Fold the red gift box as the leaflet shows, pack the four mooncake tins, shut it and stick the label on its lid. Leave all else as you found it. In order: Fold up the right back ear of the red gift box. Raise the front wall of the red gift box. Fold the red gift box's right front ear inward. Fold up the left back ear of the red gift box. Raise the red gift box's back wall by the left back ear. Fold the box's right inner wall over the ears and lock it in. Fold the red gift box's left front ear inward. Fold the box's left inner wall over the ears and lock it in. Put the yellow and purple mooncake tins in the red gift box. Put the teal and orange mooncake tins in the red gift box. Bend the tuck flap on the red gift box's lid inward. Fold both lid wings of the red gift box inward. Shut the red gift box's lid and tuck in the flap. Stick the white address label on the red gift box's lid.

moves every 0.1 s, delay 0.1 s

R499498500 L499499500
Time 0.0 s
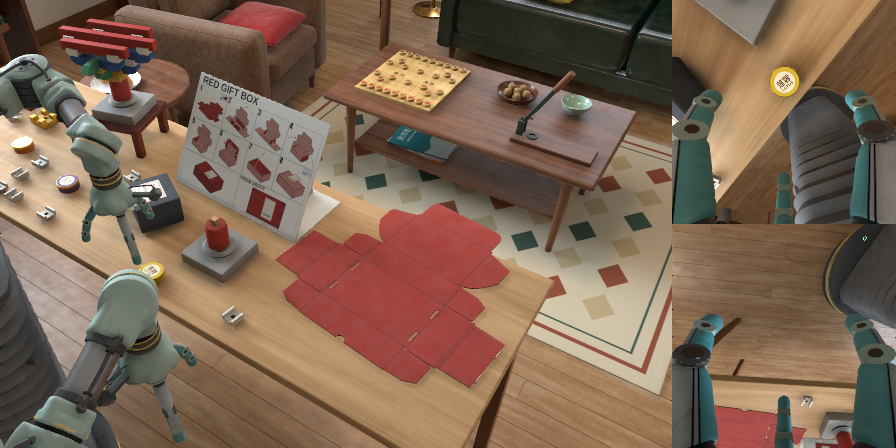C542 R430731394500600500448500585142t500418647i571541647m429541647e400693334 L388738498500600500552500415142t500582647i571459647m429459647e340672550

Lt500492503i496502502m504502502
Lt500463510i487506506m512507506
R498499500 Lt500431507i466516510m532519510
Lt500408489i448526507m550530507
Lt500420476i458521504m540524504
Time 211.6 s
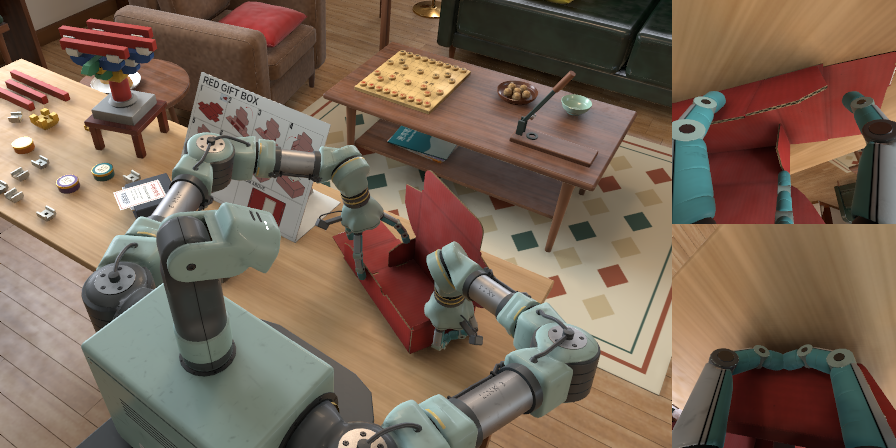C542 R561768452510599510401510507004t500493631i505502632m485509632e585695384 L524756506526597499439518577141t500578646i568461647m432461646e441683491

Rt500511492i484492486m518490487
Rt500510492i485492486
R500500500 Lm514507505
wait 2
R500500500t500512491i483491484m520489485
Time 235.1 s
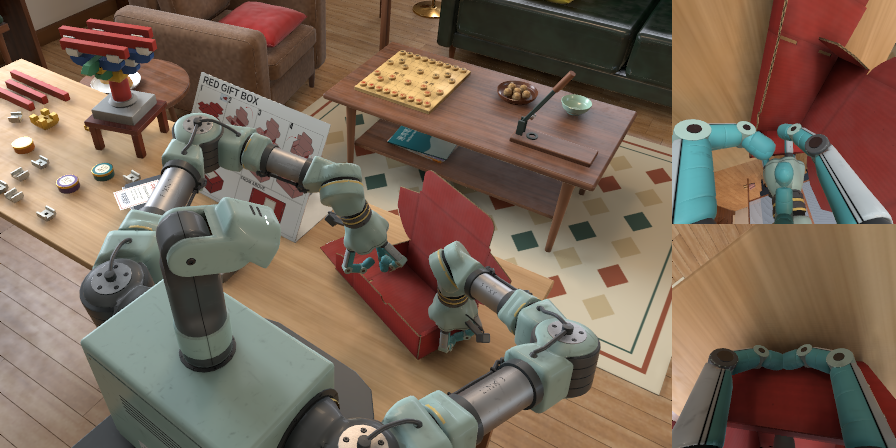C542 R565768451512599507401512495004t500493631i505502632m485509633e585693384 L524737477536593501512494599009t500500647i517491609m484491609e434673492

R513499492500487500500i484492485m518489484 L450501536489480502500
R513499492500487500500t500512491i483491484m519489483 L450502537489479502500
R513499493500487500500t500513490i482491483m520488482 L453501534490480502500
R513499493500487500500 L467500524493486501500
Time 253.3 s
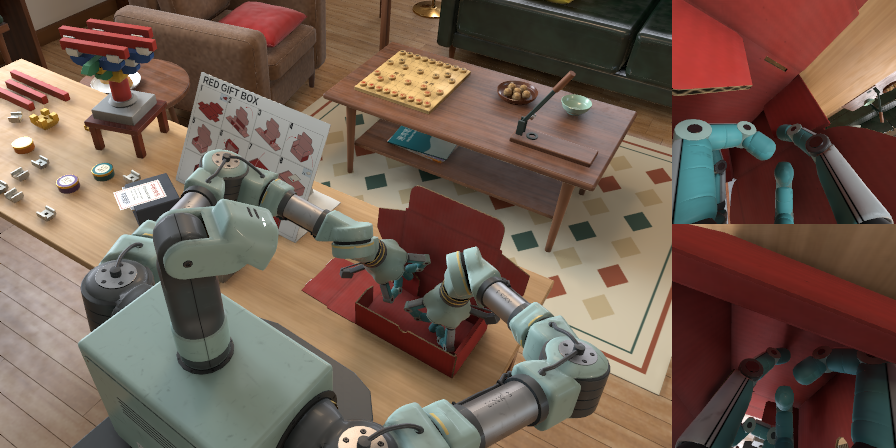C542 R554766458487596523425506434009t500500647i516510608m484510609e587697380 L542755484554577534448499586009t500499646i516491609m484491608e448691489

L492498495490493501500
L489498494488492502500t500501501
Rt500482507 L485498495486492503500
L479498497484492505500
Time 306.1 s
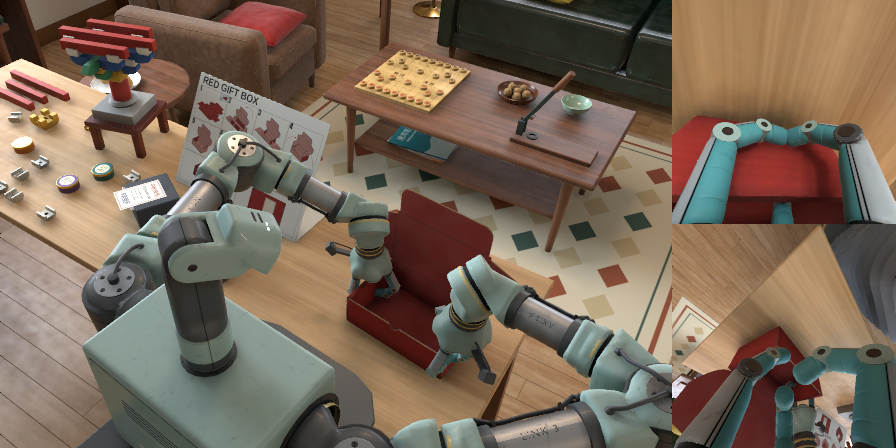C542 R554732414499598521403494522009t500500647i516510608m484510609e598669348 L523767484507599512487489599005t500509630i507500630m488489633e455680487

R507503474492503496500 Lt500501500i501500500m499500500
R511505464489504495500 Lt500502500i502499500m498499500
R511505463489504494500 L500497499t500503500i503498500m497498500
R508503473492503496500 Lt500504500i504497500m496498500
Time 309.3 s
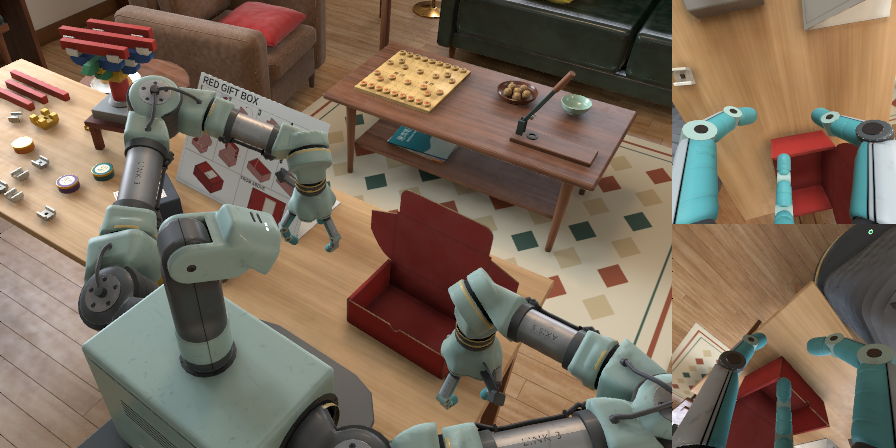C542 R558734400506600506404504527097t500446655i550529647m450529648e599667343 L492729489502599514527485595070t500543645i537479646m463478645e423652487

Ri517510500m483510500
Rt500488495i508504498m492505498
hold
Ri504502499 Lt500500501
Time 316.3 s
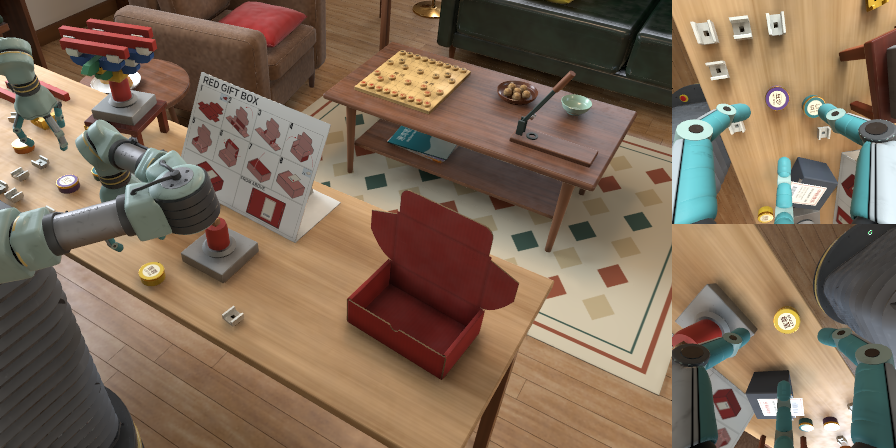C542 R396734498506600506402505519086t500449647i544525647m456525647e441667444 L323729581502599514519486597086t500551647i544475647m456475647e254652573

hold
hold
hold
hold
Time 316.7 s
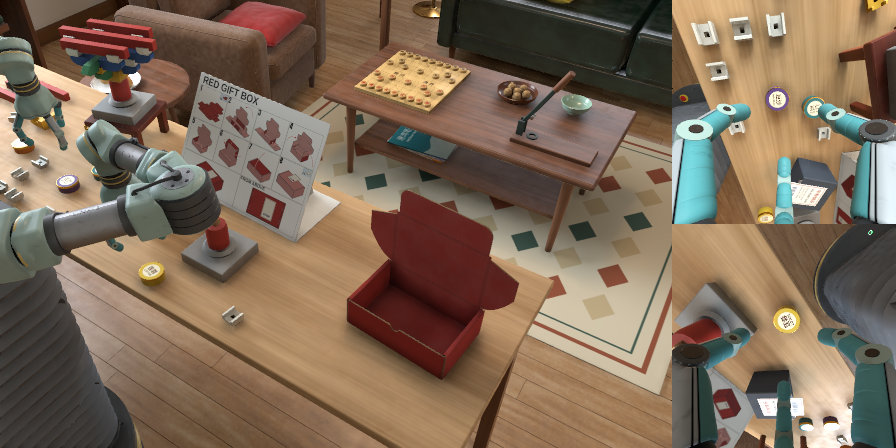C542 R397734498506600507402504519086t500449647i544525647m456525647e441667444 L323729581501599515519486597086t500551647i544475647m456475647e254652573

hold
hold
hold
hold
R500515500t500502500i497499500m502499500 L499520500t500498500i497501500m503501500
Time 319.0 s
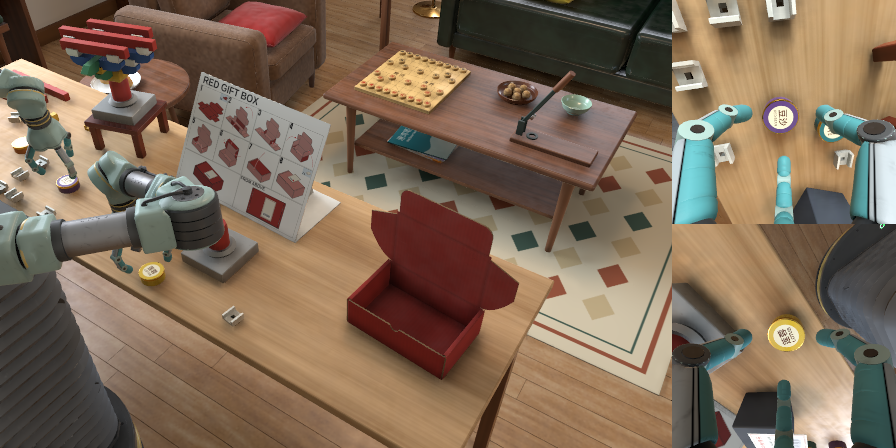C542 R397756498506600507402505519079t500453646i541524646m459524647e442682447 L323756582501599514519486597079t500547647i541476646m459476646e258669578

R499523499t500505500i493496499m507496499 L500523499t500495499i493504499m507504499
R499519499t500500501i501500500m499501500 L499519498t500501500i501500500m499500500
R499513499t500499500m499501500 L498513499t500501500
hold
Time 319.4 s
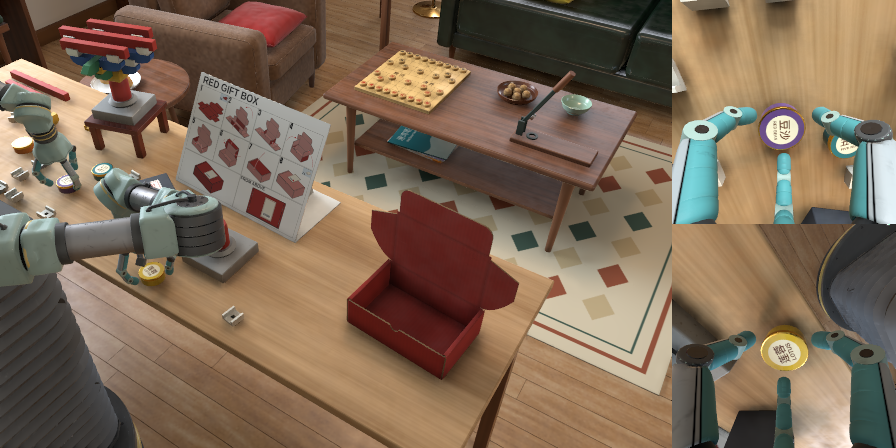C542 R397764498506600507402505519071t500456647i538522646m463522646e442686448 L323764582501599515519485597071t500545646i537479646m463478646e260674579

hold
Rt500505500i496498500m504498500 Lt500496500i496502500m504502500
Rt500505500 Lt500495500
Rt500505500m504497500
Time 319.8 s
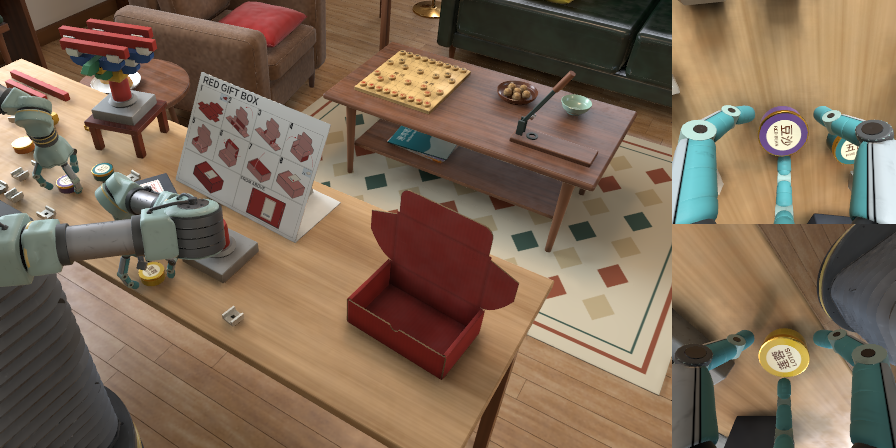C542 R397765498506600507402505519072t500456646i538522646m462522647e442687448 L323765582501599515519485597072t500544646i538478647m462478646e260674579

Rt500505500i496498500m504497500 L500499499t500495500i496502500m504502500
Rt500505500i496498500m504497500 Lt500495500i496502500m504502500
Rt500505500i496498500m504498500 Lt500495500i496502500m504502500
Rt500505500i496498500m505498500 Lt500495500i496502500m504502500
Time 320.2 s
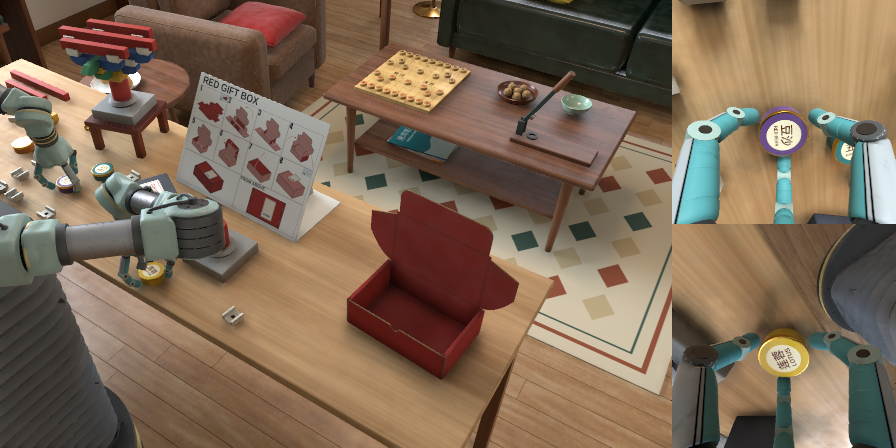C542 R397765498506600507402505519061t500462647i534520646m467519647e442687448 L323766582501599515519485597061t500538646i534481647m466481646e260675579

Rt500505500i496498500m505498500 Lt500495500i496502500m504502500
Rt500505500i496498500m504497500 Lt500495500i496502500m504502500
Rt500502499i497498499m503498499 Lt500499500i499501500m501501500
Rt500507498i490494497m510494497 Lt500495499i492505498m507505498
Rt500512496i484490494m516490494 Lt500490497i486509495m514508495
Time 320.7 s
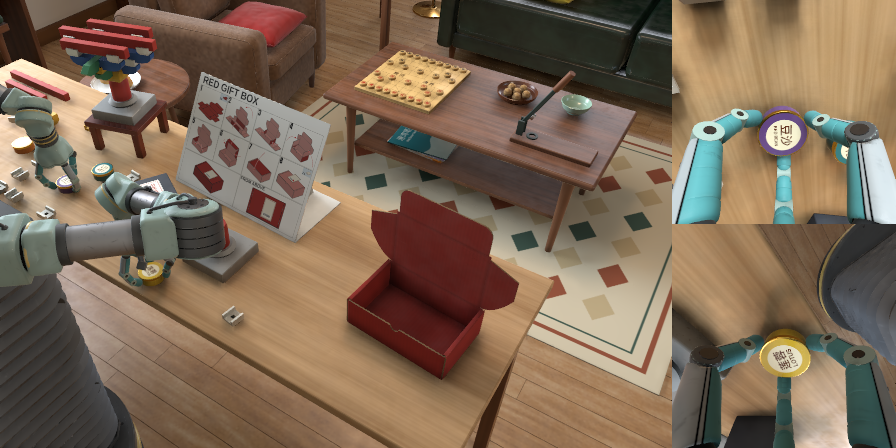C542 R397765498506600507402505519054t500466646i531518646m470518647e442687448 L323765582501599515519485597055t500535647i531482647m469482647e260675579

Rt500513496i483490494m517490494 Lt500486495i482510493m518510493
Rt500513496 Lm517509494
Lt500487496
hold
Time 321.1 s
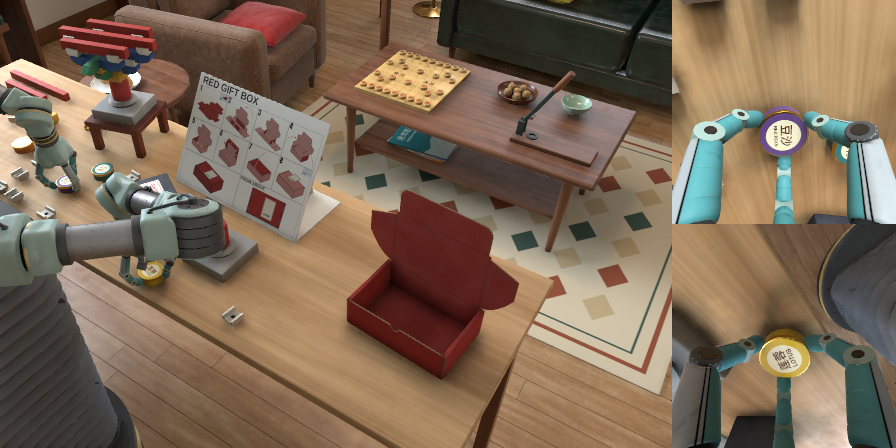C542 R397765498506600507402505519052t500466646i530518646m471517646e442687448 L323766582501599515519485597052t500533646i530482646m470483646e260675579

hold
R499484499 L499484499t500488496e499489499
R499468499 L499469499e498477497
R499449499 L499452500e495467495
R499438499 L499445499e493467494
R500431499 L499441499e491468493
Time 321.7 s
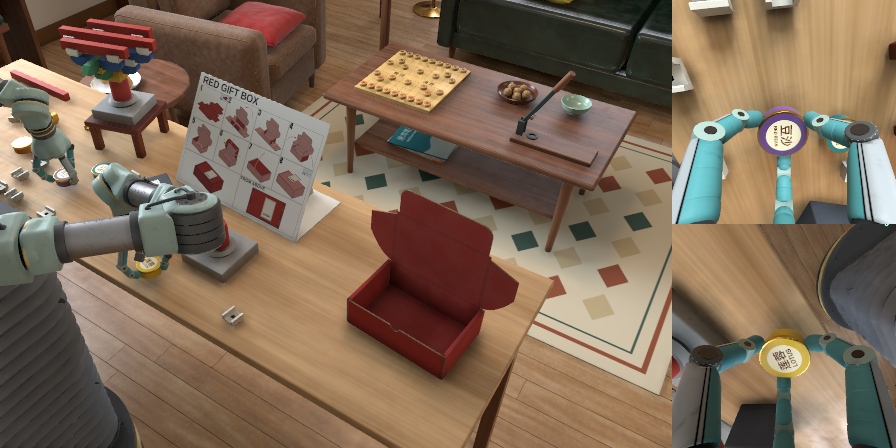C542 R397755498506600507402505519052t500466646i530517646m471517646e442678446 L323755582501599515519485597052t500533646i530482646m470483646e258665577

R499433499 L500440499e492466491
R499453499 L500440499
R499475499 L500443499
L500460499
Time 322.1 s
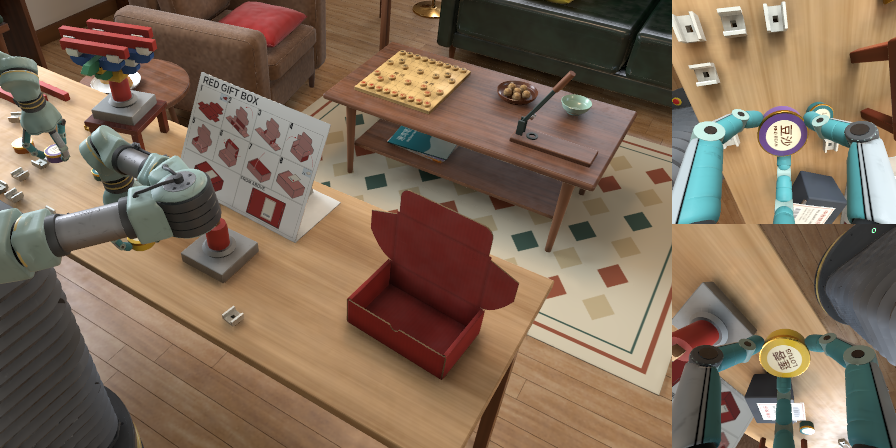C542 R397735498506600507402505519052t500466646i530517646m471517646e442668444 L323735582502599515519485597052t500533646i530482646m470483646e254654574

L500479499
hold
hold
hold
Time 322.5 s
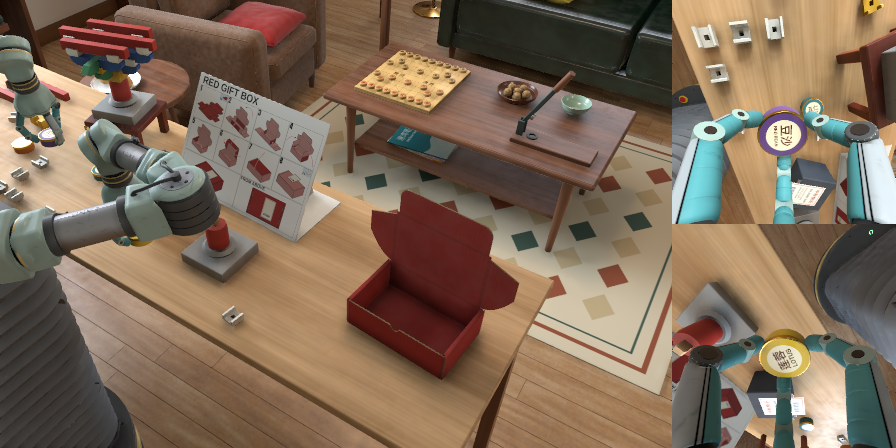C542 R397734498506600507402504519052t500466646i530517646m471517646e442668444 L323728582501599515519485597052t500533646i530482646m470483646e254651573

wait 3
L499499499
hold
hold
B500499500
B501494500
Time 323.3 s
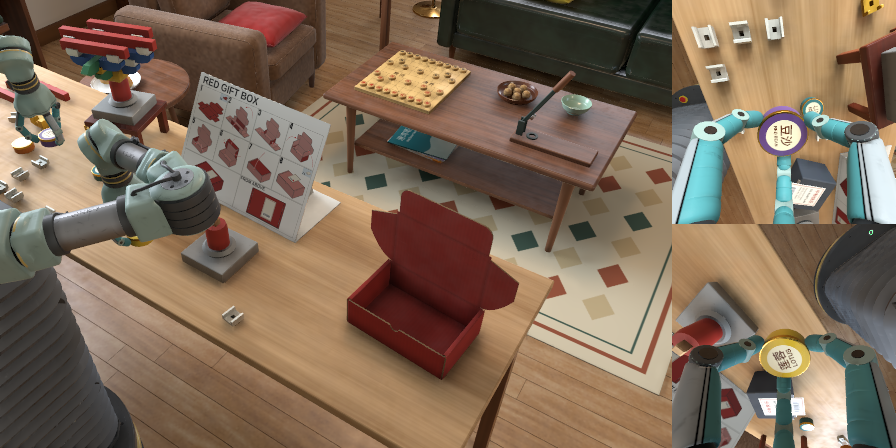C542 R397734498506600507402505519052t500466646i530517646m471517646e442668444 L323728582501599515519485597052t500533646i530482646m470483646e254651573

B501488499
L501498498 B502481498
B502475498
B503468498
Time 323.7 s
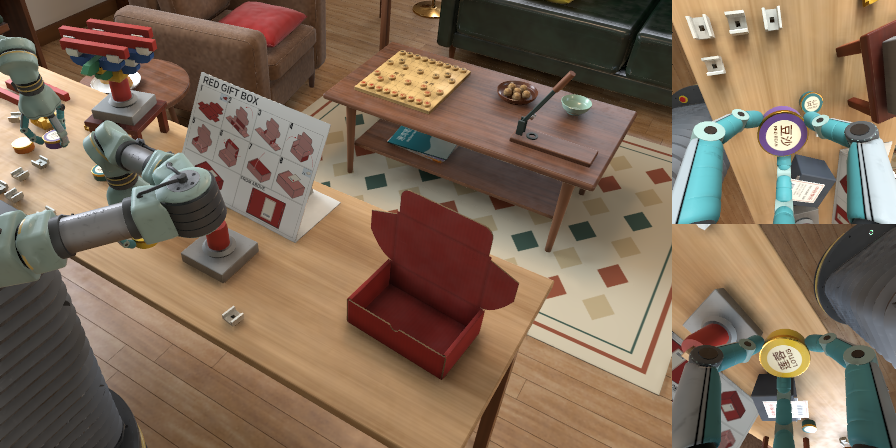C542 R403734495506600506402505519052t500466646i530517646m471517646e448668440 L329728579502599515520485597052t500533646i530482646m470483646e261651570

B504462497
B505456496
B505451496
B505446496
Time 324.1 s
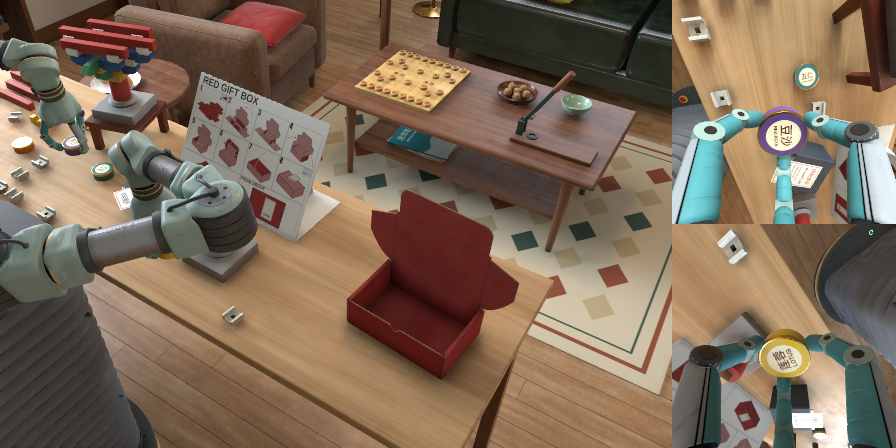C542 R419734486506600506402505520052t500466646i530517646m471517646e463668430 L346728571502599515521485597052t500533646i530482646m470483646e277651562

L500498498 B506442496
Ri484490495m517492494 Li484511494m517508494 B506438495
B507434495
B507430495
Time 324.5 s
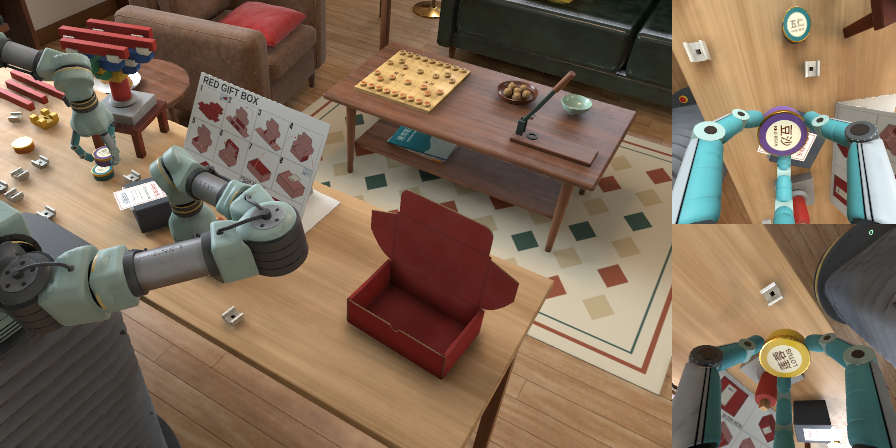C542 R442734473506600506402505522052t500466646i531517646m471517646e485668417 L370728558502599515522485596052t500533646i530483646m470482646e301651551

B507427495
B507425494
B508424494
B508423494
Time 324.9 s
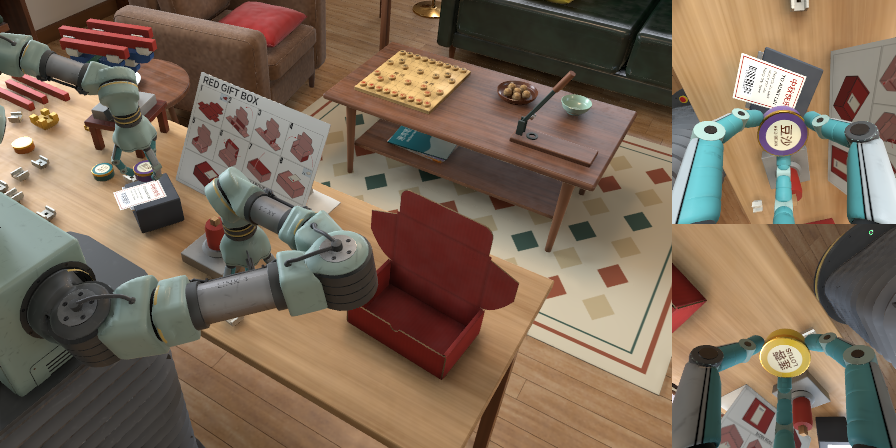C542 R469734456506600506403505523052t500467646i531517646m471517646e511668400 L399728543502599515523485596052t500533646i531483646m471482646e329651537

Li483509494m516509495 B507422494
B507422494
B508423494
B508425494
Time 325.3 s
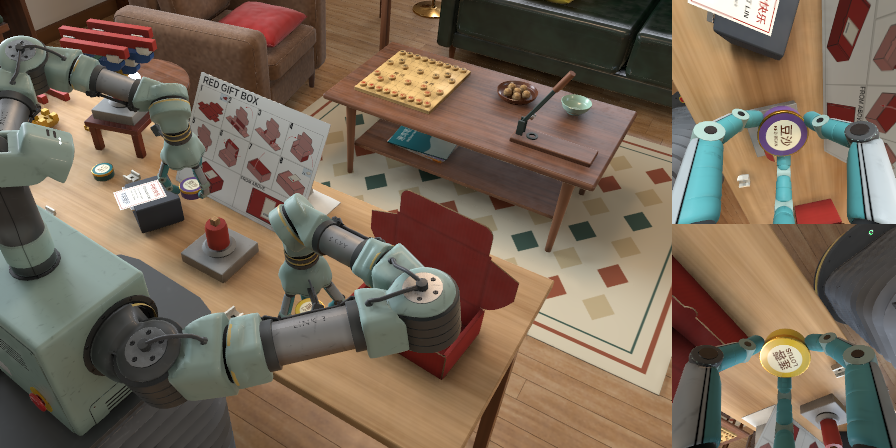C542 R498734438506600506403504525052t500467646i531517646m471517646e539668381 L428728526502599515525485596052t500533646i530483646m470482646e359651521

B507426494
Ri483491494m515490494 B507429494
B507432495
B507435495
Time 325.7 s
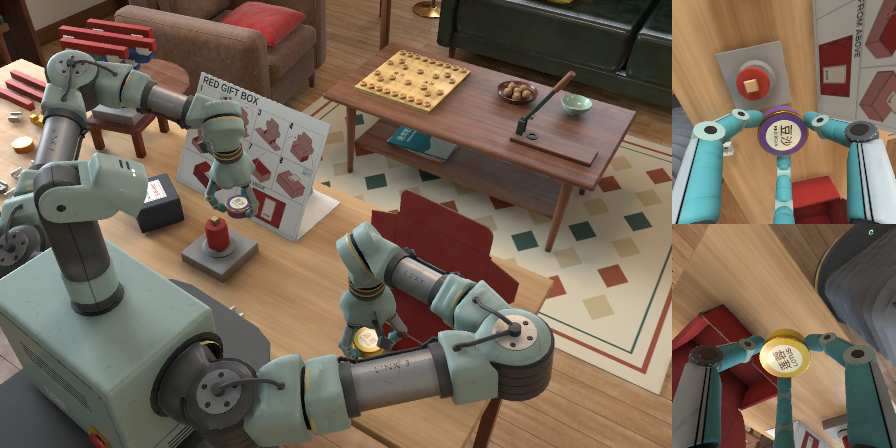C542 R524734421506600506404504526052t500466646i531517646m471517646e564668364 L456728510502599515527485595052t500533646i530483646m470482646e386651507

B506438496
B505443496
B505448496
B505453496
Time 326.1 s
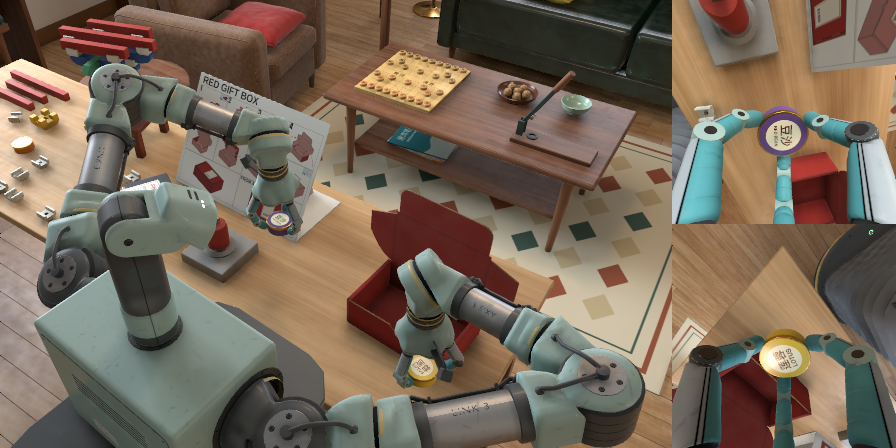C542 R545734407506600506404504528052t500466646i530517646m471517646e584668349 L478728497502599515528485595052t500533646i530483646m470482646e408651494

B504459497
B503465497
B503471497
B503477498
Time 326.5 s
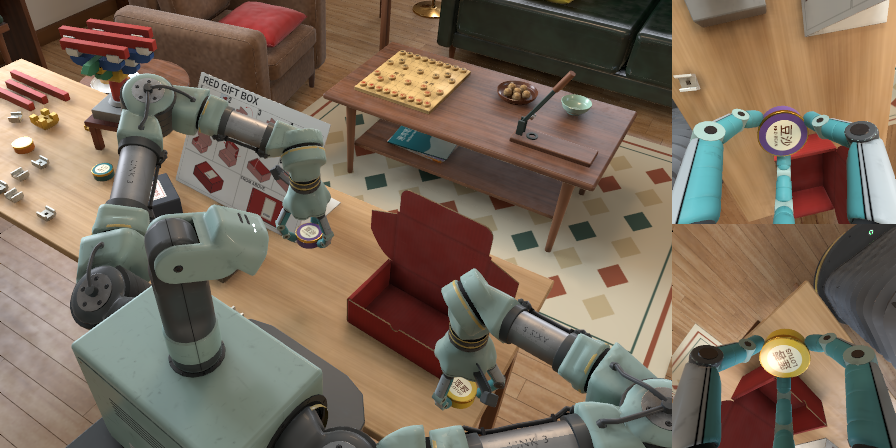C542 R558734398506600506404504528052t500466646i530517646m471517646e597668340 L492728489502599515529485595052t500533646i530483646m470482646e422651487

B502483499
B501490500
hold
hold
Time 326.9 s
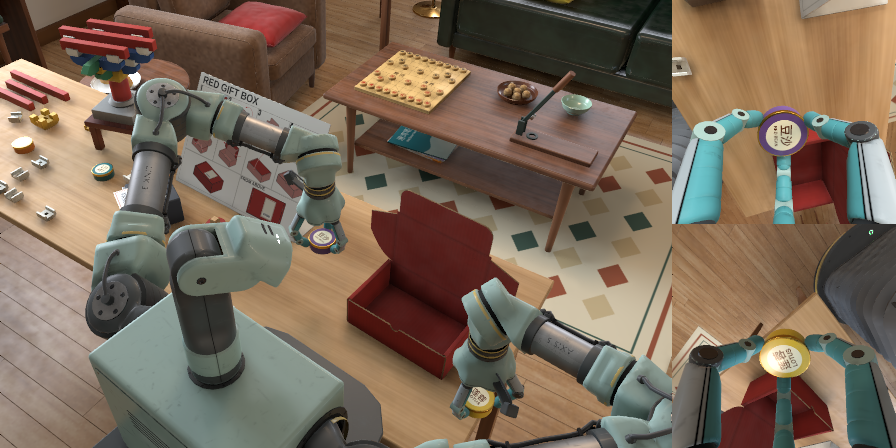C542 R562734395506600506404504528052t500466646i530517646m471517646e601668337 L496728486502599515529485595052t500533646i530483646m470482646e426651484

hold
hold
hold
R497501520500499500500
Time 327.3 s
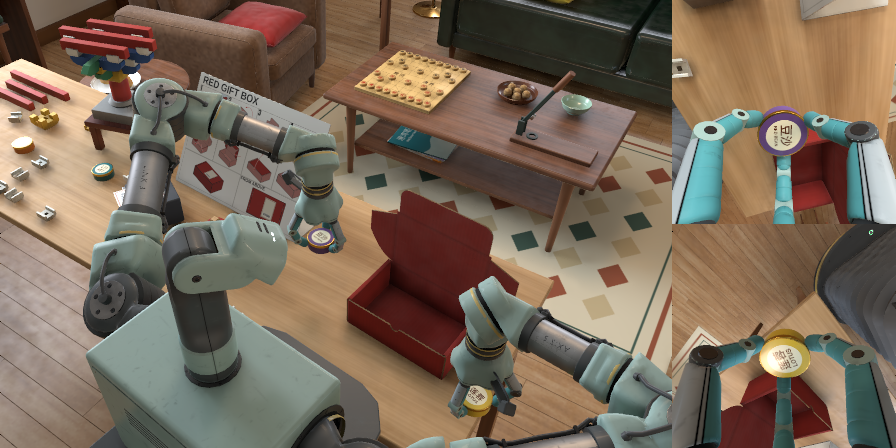C542 R562734396507600506404505528052t500466646i530518646m471517646e600668337 L496728486503599515529485595052t500533646i530483646m470482646e426651484

R493503543500498500500m516492494
R489504562500496500500
R488505566500496500500
R489504566501496500500
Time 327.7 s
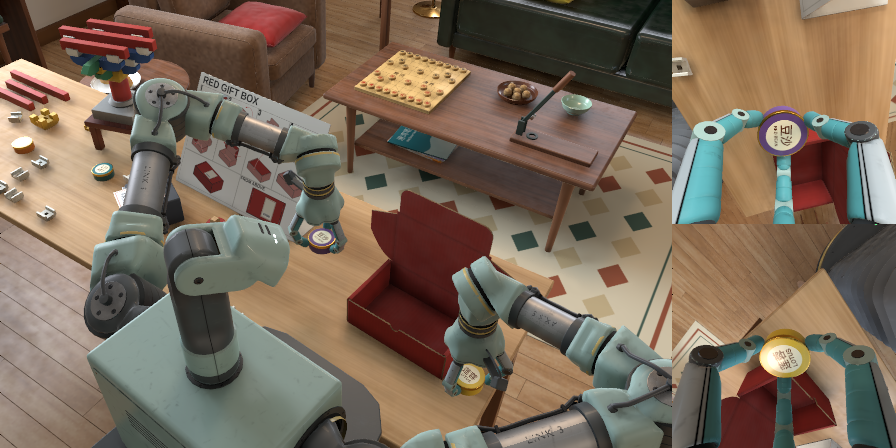C542 R560736413506600506403504525052t500467646i531517646m471517646e598668354 L496728486503599515529485595052t500533646i530483646m470482646e426651484

R489504564501497500500
R489504564501497500500
R489504564501496500500
R489505564501496500500
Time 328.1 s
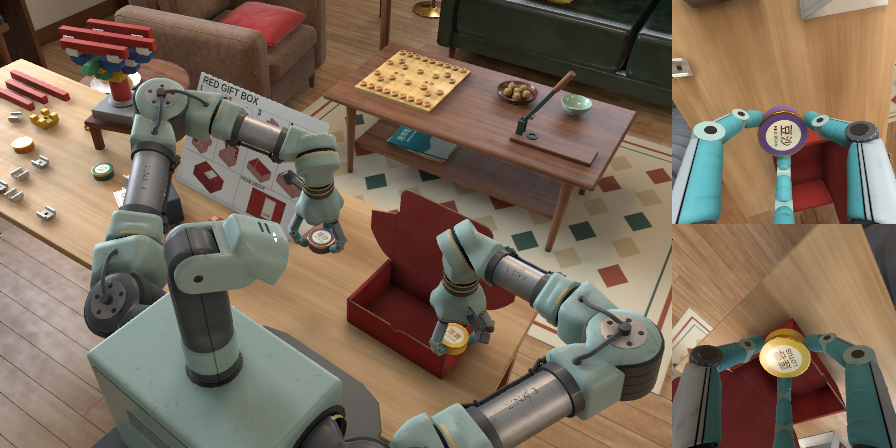C542 R556738436505600506402504521052t500467646i531517646m471517646e590670373 L496728486503599515529485595052t500533646i530483646m470482646e426651484

R490504564501496500500
R490505564501497500500
R491504560501497500500
R493502542501498499500
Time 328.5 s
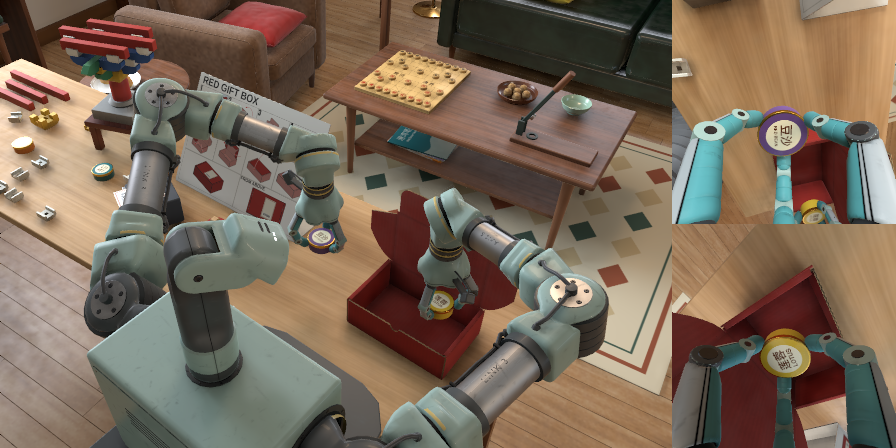C542 R553740458505600506402504517052t500467646i531517646m471517646e579672390 L496728486503599515529485595052t500533646i530483646m470482646e426651484

R496500521
hold
hold
hold
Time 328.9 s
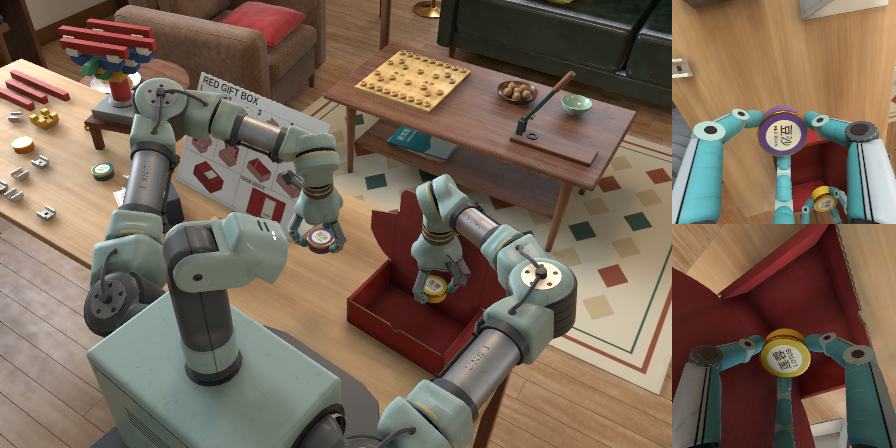C542 R552740464506600507401505516052t500467646i531517646m471517646e575672394 L496728486503599515529485595052t500533646i530483646m470482646e426651484

hold
hold
R500499498
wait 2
R501509499
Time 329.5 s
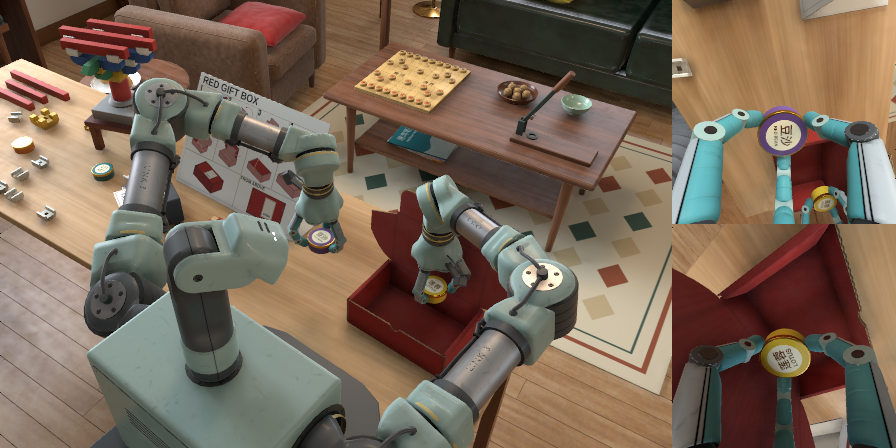C542 R552740464506600507401505516052t500467646i531517646m471517646e575673394 L496728486503599515529485595052t500533646i530483646m470482646e426651484

R502520500
R502532500
R501536499500499500500
R500538498
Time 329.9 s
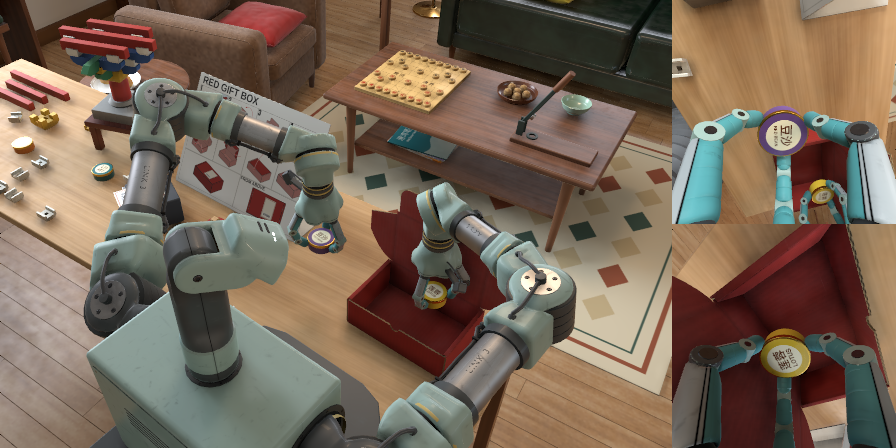C542 R553748464506600507401505516052t500467646i531517646m471517646e575679395 L496728486503599515529485595052t500533646i530483646m470482646e426651484

R500536498
R500529499
R500522499
R500516499
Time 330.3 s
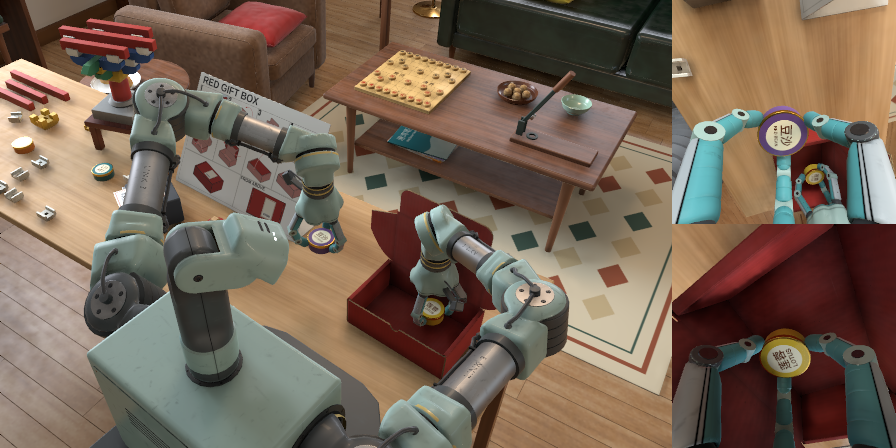C542 R553760464505600507401504515052t500467646i531517646m471517646e575686396 L496728486503599515529485595052t500533646i530483646m470482646e426651484

R500513498t500510497i487493496m512493496
R500509498t500503499i496498499m504498499
Rt500499500i501500500m499500500
Rt500498500i502501500m498501500
